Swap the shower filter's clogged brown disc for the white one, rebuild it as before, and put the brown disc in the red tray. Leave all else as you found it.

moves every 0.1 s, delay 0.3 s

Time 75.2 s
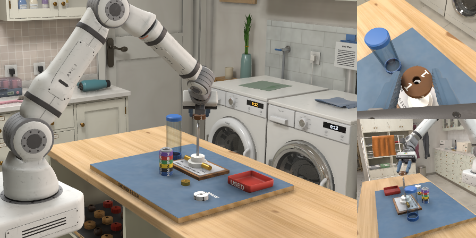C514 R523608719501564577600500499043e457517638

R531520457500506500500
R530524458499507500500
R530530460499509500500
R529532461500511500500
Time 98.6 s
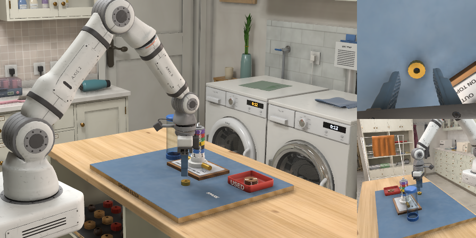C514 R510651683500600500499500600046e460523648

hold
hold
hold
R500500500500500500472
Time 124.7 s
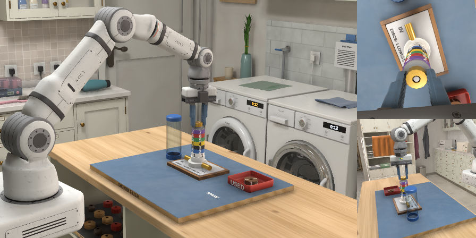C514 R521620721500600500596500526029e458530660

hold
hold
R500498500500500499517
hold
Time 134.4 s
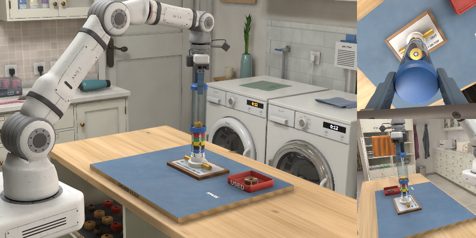C514 R521593720500600500512500401056e455525657

R499534500
R499525500
R499517499
R500509499
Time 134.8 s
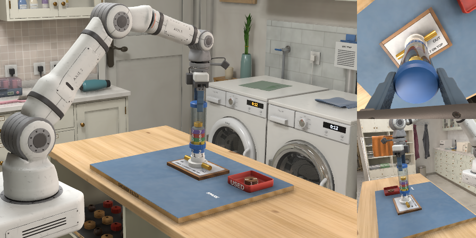C514 R522608721499600500512500401056e456527659

hold
hold
R500501500500523499500
R500501500500546499500
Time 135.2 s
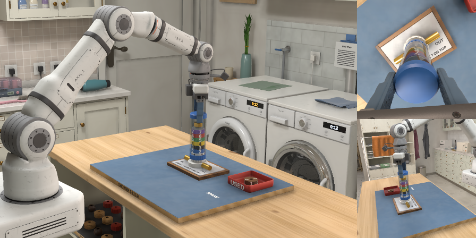C514 R521615721499600500512500401056e457529660

R500501499500559499500
R500501499500560499500
R500501499499560499500
R500501499499560500500
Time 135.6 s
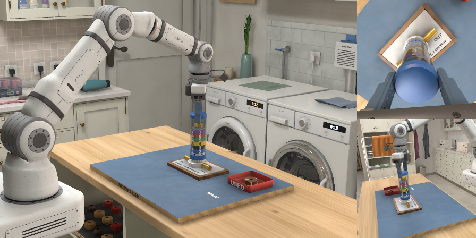C514 R521615721500600500482500402056e458529660

R500501499499559500500
R500501499499559500500
R500501499499560500500
R500501499498560500500
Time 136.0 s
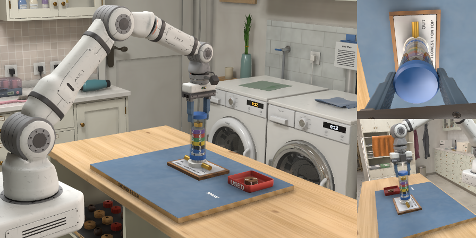C514 R521616721500600501410500456056e457528659

R500501499498559501500
R500501499499559501500
R500501499499559500500
R500501499499559501500
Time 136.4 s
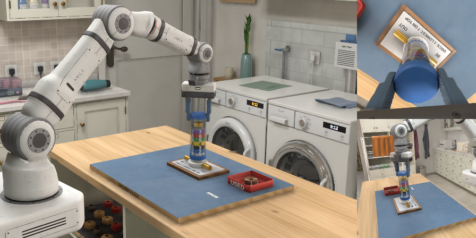C514 R521616721500600501404500528056e457528659

R500501499499560501500
R500501499499560501500
R500501499499559501500
R500501499499559501500
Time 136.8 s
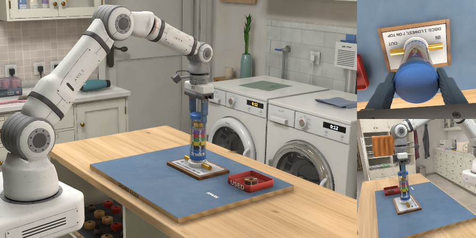C514 R521616721500600501465500594056e457528659

R499501499499559501500
R499501499499559501500
R500501499499559501500
R499501499499560501500
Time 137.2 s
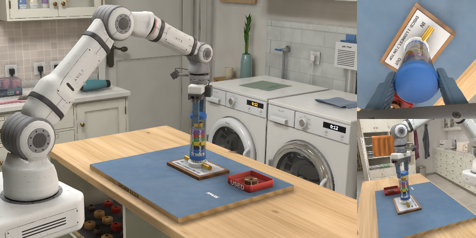C514 R521616721501600501546499589056e457528659

R499501499499560501500
R499501499499556501510
R499501499500536501508
R499501499500515501500
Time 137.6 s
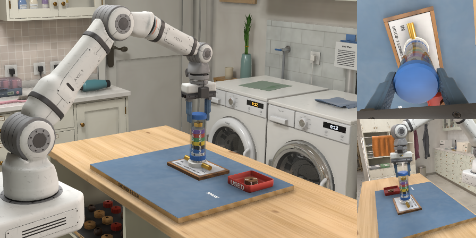C514 R521616721501600501593499536056e457528659

hold
R500500501499496501500
R500500501500476500500
R500500500500455500500
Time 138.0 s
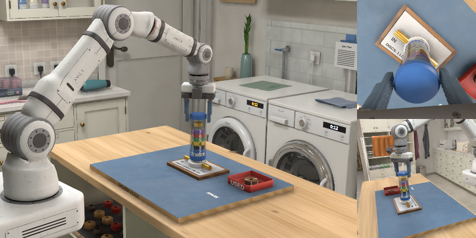C514 R521616720500600501599500483064e457528659

R500499499500443500500
R500499500500441500500
R500500500501441501500
R500499500501441501500
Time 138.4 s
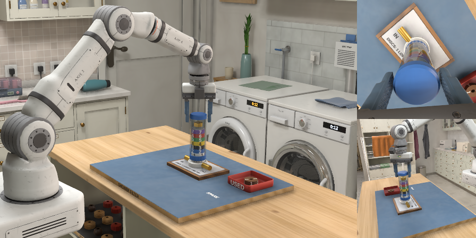C514 R521616720500600500597500524064e457529660

R500499499500441500500
R500500500500441500500
R499500500500441500500
R500500500501441500500
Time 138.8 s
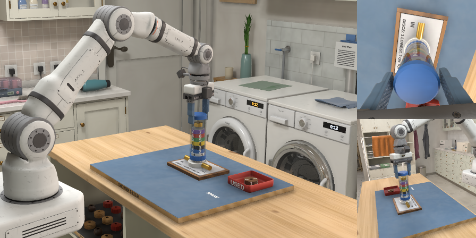C514 R521616721500600500557500582064e458529660

R500499500501441500500
R500499500500441500500
R500500500500440500500
R499500500500440500500
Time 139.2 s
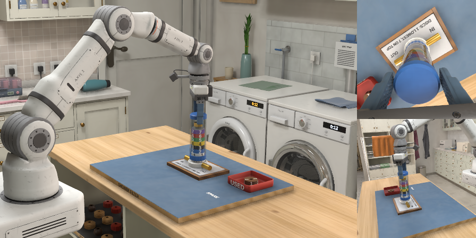C514 R521616721500600501467500595064e457529659

R499500499500441500500
R500499500500441500500
R500500500500441500500
R500500500500441500500
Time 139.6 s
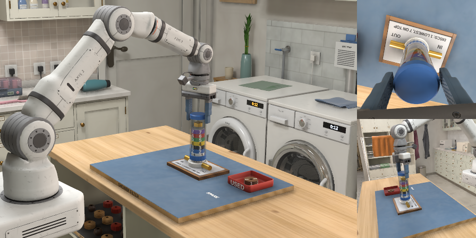C514 R521616721500600500412500548064e457529660

R500499499501441500500
R500499500501441500500
R500500500500441500500
R500500500500440500500
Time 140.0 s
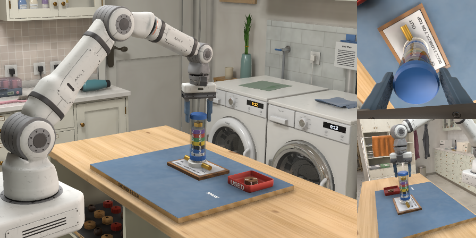C514 R521616721500600500409500458064e457529660

R500500500500440500500
R500499499500445500500
R499499500500464500500
hold
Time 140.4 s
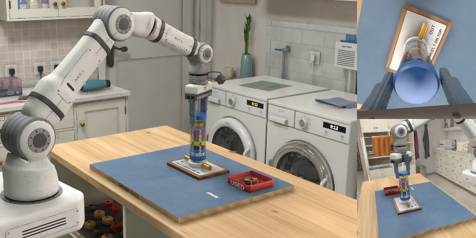C514 R521616721500600500470500405064e457529660

R500500500
R500500499500500500482
hold
R500500500
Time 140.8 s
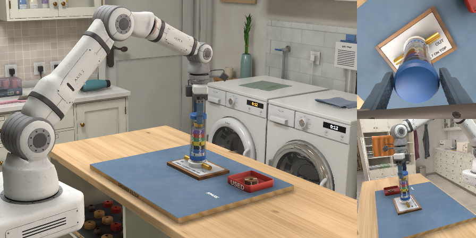C514 R521616721500600500512500401064e457529660

hold
hold
hold
R500500500500523500500
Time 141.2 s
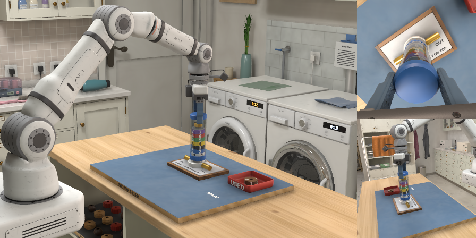C514 R521616721500600500512500401057e457529660

R500500500500547500500
R500500499500559500500
R500500499500559500500
R500500499500559500500
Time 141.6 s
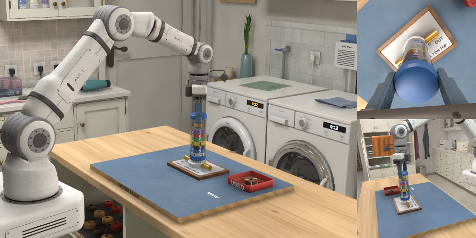C514 R521616721500600500482500402056e457529660

R500500499499559500500
R500500499499559500500
R500500499499559500500
R500500499499559500500
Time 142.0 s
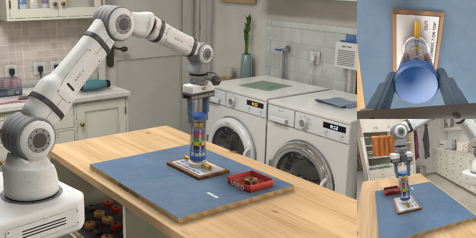C514 R521616721500600500421500439056e457529660

R500500499499560500500
R500500499499560500500
R499500499499559500500
R499500499499559501500
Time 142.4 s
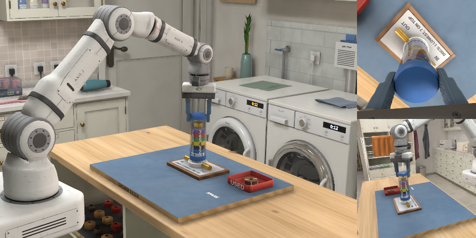C514 R521616721500600501401500517056e457529659

R499500499499559501500
R499500499499559501500
R499500499499559501500
R499500499499560501500
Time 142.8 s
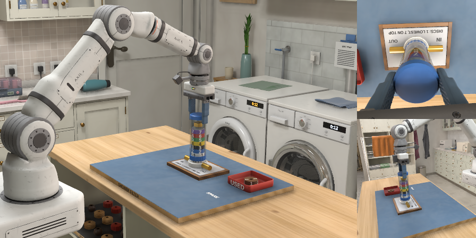C514 R522616721501600501456500590056e457529659

R499500499499560501500
R499500499499559501500
R499500500499559501500
R499500500499559501500
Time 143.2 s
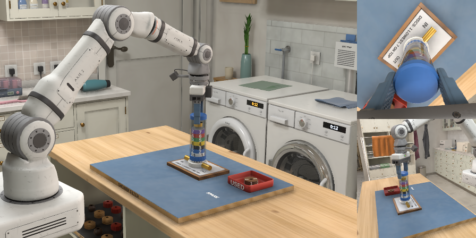C514 R522617721501600501527499596056e457528659

R499500500500559501500
R499500500500559501500
R499500500500556501510
R499500500500537501508
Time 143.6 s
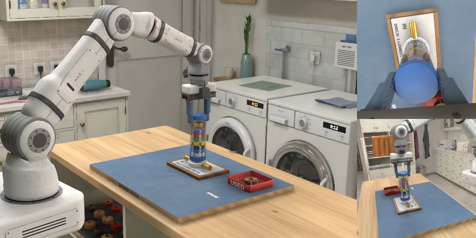C514 R521617721501600500593499536056e457529660

hold
hold
R500500500500496500500
R500500500500477500500
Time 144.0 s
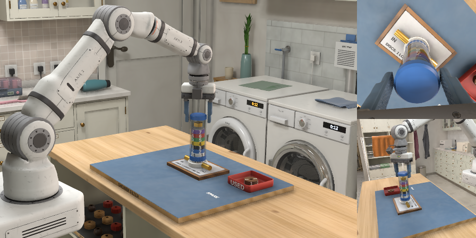C514 R521617721500600500599500483064e457529660

R500500500500456500500
R500499499500443501500
R500499499500441501500
R500500500501441500500
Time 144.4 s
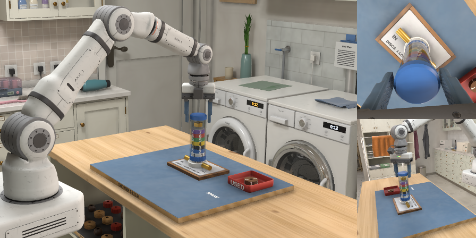C514 R521617721500600500600500504064e457529660

R500500500501441500500
R500500500500441500500
R500499500500441500500
R500500500500440500500
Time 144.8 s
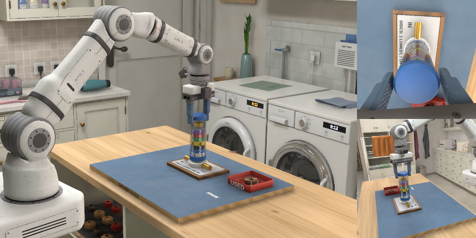C514 R521617721500600500557500582064e457529660

R500499500500440500500
R500500499500441500500
R499500500500441501500
R499500500500441501500
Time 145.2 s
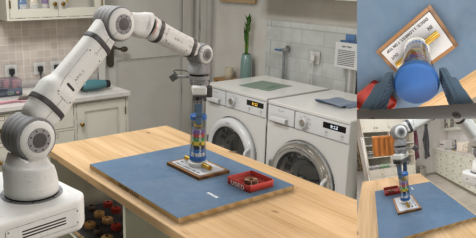C514 R521617721500600500477500597064e457529660

R500500500501441500500
R500500500501441500500
R500499499500441500500
R500499500500441500500
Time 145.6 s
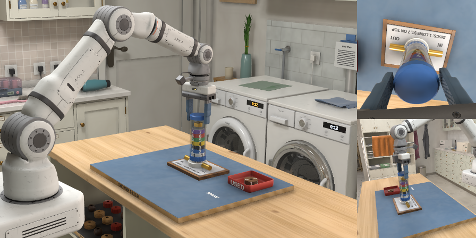C514 R521617721500600500413500549064e458529660

R500500500500440500500
R500500500500440500500
R500500500500441500500
R499499500501441500500
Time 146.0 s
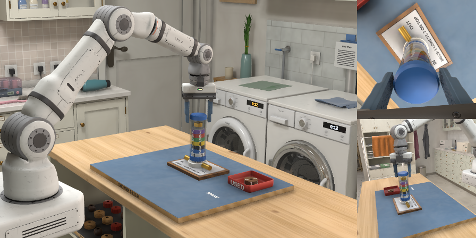C514 R521617721500600500402500478064e458529660

R499499500501441500500
R500499499500441500500
R500500500500445500500
R500501500500464500500
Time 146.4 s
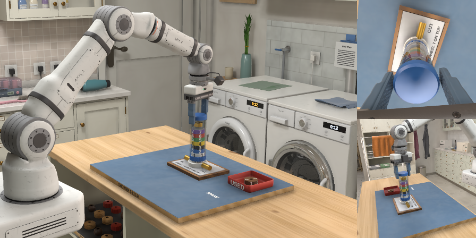C514 R521617721500600500451500413064e457529660

R500500500500485500500
hold
R500499500500500500482
hold
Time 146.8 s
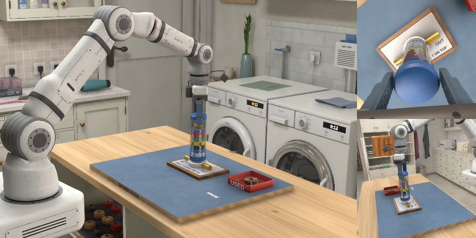C514 R521617721500600500511500401064e457529660

hold
hold
hold
hold
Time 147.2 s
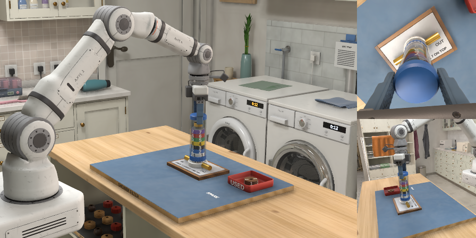C514 R521617721500600500512500401057e457529660

R500500500500523500500
R500500500500547500500
R500500499500559500500
R500500499500559500500
R500500499500559500500
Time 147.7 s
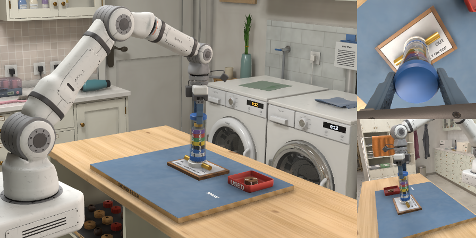C514 R521617721500600500502500400057e457529660

R500500499500559500500
R500500499499559500500
R500500499499559500500
R500500499499559500500
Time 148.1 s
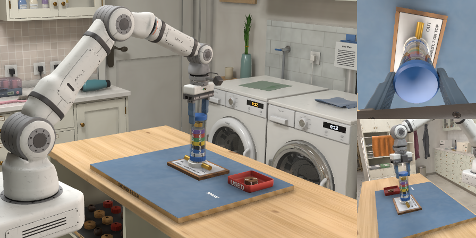C514 R521617721500600500421500439057e458529660

R500500499499559500500
R500500499499560500500
R499500499499560500500
R499501499499559500500
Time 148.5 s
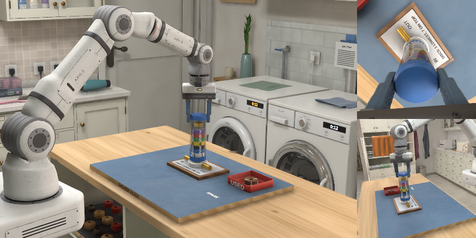C514 R521617721500600501400500507057e457529660

R499501499499559501500
R499501499499559501500
R499501499499559501500
R499501499499559501500
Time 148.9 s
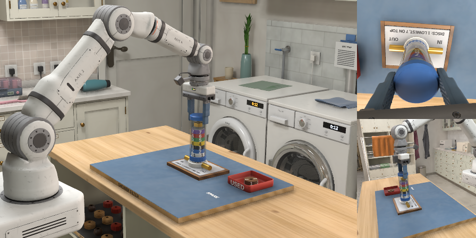C514 R521617721501600501446500584057e457529659

R499501499499560501500
R499501499499560501500
R499501499499559501500
R499501500499559501500
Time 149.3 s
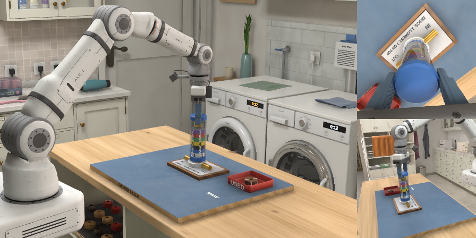C514 R522617721501600501516499599057e457529659

R499501500499559501500
R499501500500559501500
R499501500500556501510
R499501500500537501508
